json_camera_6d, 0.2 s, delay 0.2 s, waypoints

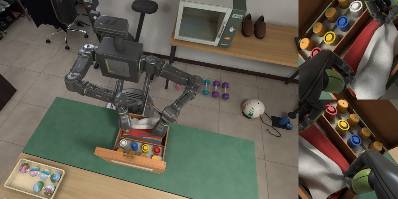R -124 163 1115, 3 34 94, 13 93 -34, 0, tips 14 41 123, 17 54 125, 4 54 125, -13 47 122, -28 49 110. L 50 179 1109, 7 14 99, 52 -85 8, 0, tips 14 -44 122, 23 -53 126, 4 -54 126, -12 -47 122, -28 -49 109. Base. Camera 1864, 1 -54 -84
{"right": {"position": [-0.124, 0.163, 1.115], "rotation": [0.990, -0.137, 0.017, 0.135, 0.931, -0.341], "gripper": 0.000, "thumb": [0.014, 0.041, 0.123], "index": [0.017, 0.054, 0.125], "middle": [0.004, 0.054, 0.125], "ring": [-0.013, 0.047, 0.122], "little": [-0.028, 0.049, 0.110]}, "left": {"position": [0.050, 0.179, 1.109], "rotation": [-0.849, -0.513, 0.128, 0.524, -0.848, 0.081], "gripper": 0.000, "thumb": [0.014, -0.044, 0.122], "index": [0.023, -0.053, 0.126], "middle": [0.004, -0.054, 0.126], "ring": [-0.012, -0.047, 0.122], "little": [-0.028, -0.049, 0.109]}, "base": [0.000, 0.000, 0.000]}

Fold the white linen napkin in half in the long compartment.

{"right": {"position": [-0.128, 0.183, 1.110], "rotation": [0.991, -0.134, 0.026, 0.135, 0.921, -0.366], "gripper": 0.000, "thumb": [0.019, 0.070, 0.108], "index": [0.020, 0.036, 0.117], "middle": [0.005, 0.045, 0.121], "ring": [-0.013, 0.047, 0.122], "little": [-0.028, 0.050, 0.110]}, "left": {"position": [0.047, 0.194, 1.104], "rotation": [-0.850, -0.513, 0.124, 0.523, -0.849, 0.073], "gripper": 0.000, "thumb": [0.019, -0.071, 0.108], "index": [0.019, -0.033, 0.117], "middle": [0.005, -0.045, 0.120], "ring": [-0.012, -0.048, 0.122], "little": [-0.028, -0.049, 0.109]}, "base": [0.000, 0.000, -0.001]}
